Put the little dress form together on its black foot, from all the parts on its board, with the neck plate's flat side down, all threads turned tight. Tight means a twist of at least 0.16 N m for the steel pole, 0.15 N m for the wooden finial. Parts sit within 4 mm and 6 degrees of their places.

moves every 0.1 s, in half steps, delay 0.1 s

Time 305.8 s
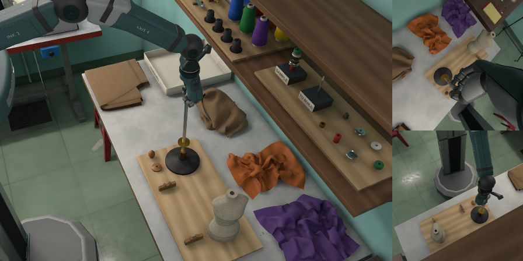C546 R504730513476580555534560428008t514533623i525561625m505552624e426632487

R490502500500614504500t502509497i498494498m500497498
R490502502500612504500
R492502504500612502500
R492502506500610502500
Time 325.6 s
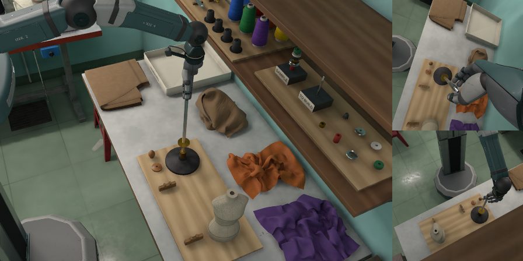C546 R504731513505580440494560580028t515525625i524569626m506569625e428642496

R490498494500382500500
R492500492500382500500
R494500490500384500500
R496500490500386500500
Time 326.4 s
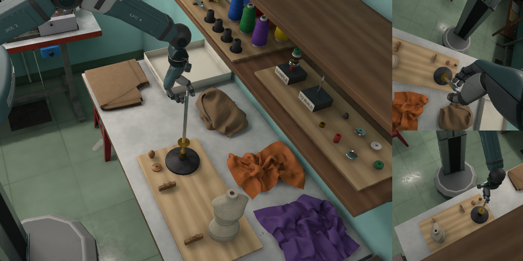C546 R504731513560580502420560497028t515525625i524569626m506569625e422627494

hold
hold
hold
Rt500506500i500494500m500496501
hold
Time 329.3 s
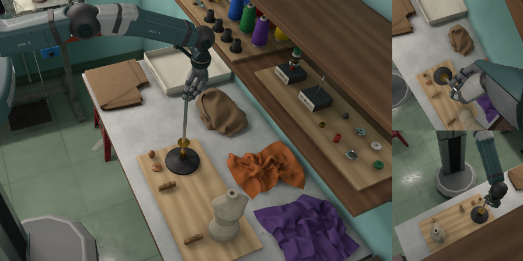C546 R505731513453580462562560550010t514533624i525561625m507555625e430650494

R502500490500624500500
R498500490500624502500
R496500492500622502500t503510497m499495498
R496500492500622502500
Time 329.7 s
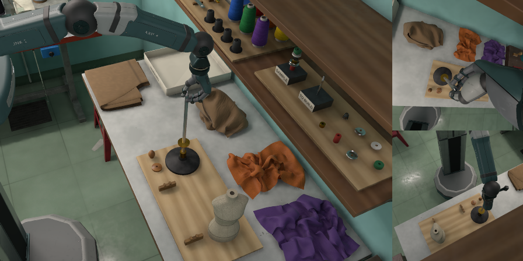C546 R505731512441580512579560485010t514533624i525561625m507555625e430644490

R494500492500622502500
R492502494500620502500i498492498
R492502494500618502500
R490502496500616502500t503510497i498495498m500495498
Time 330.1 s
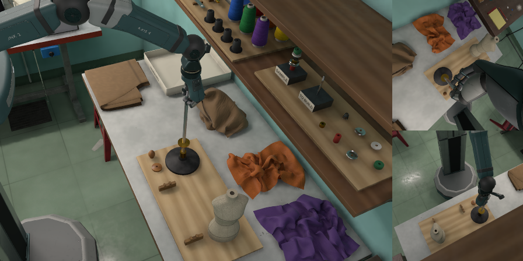C546 R504731513470580552541560431008t513534623i525560625m506554624e427635487

R490502500500614502500
R490502502500614502500
R490502502500612504500
R490502504500612504500
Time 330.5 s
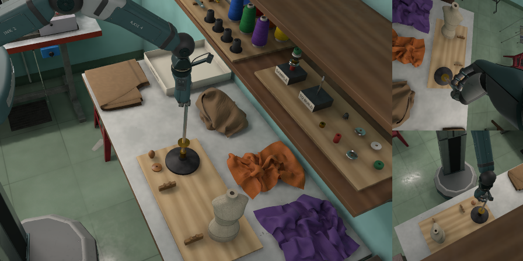C546 R504731513517580558479561423007t511535622i525561625m506553624e423627488

R492502506500612502500
R494502506500604502500
R496502504500568502500
hold
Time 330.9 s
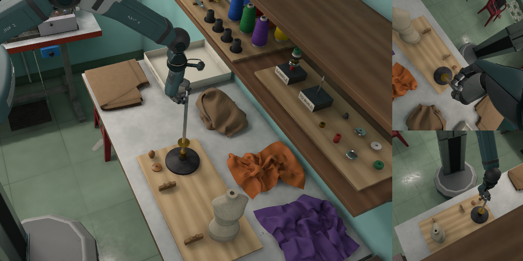C546 R504731513551580532432560458005t510536622i525561625m506551623e422625491

hold
hold
R500500498500500500500t503504499i499497499m500499499
Rt500501500i501500500m500501500
Rt500498500i500502500m500503500
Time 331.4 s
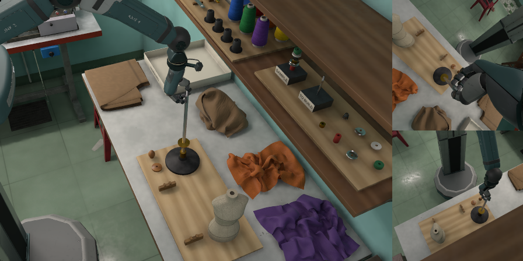C546 R504731513552580529430560462006t510535622i525561625m506551623e422626492

R502496498t500496500i500504500m500505500
R502482498t502488501i500511500m500518501
R502464496500498500500t504472501i499523500m500529501
R504444488502488496500t504478502i499520500m500536500
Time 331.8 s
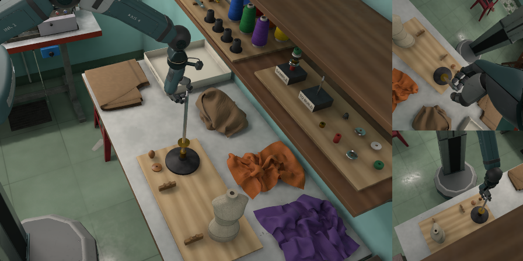C546 R504729513552580529430560462023t510528623i525569625m506562624e421625492

R507438480502476492500t503486501i499512500m500520501
R515462467502460488500m501506501
R518498457499448486500t501499500
R522520451497442482500
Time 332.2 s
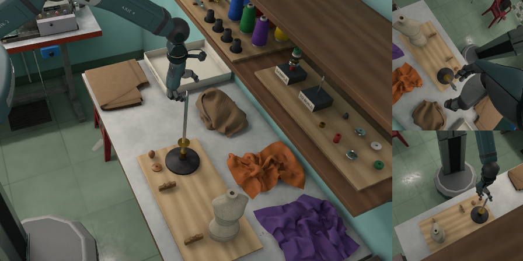C546 R506719508550577540443564449062t514509624i524585625m506587625e418619488

R524522451495442480500m500499500
R522520453493442480500
R520520453489442480500t501500500
R522520453487442480500
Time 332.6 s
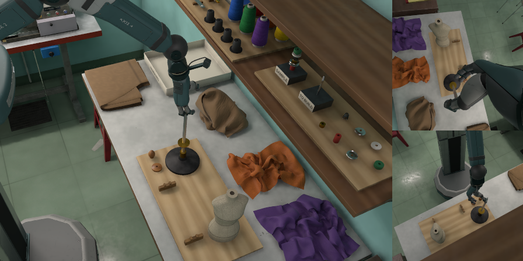C546 R510724500539573556478567429062t514509624i524585625m507586625e419618482

R522520453485442483500
R522520455483444483500
R522518457481444481500
R522518457479444481500
